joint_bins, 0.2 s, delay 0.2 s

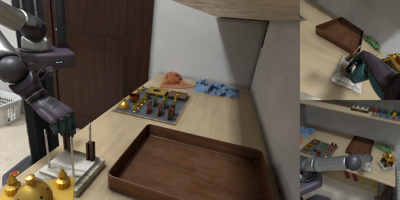R joints 43 69 50 82 -15 25 -47, 642 6 107, -6 16 -98, 79 61 6, 6, tips 16 33 124, 16 61 125, 7 45 62, -10 43 56, -22 41 51. Torso joints 736. Camera 1263 -112 472, -77 52 -37, 53 84 8

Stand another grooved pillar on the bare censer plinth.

128 128 128 128 128 128 128 0 127 118 131 127 137 132 128 128 128 128 128 128 128 128 128 128
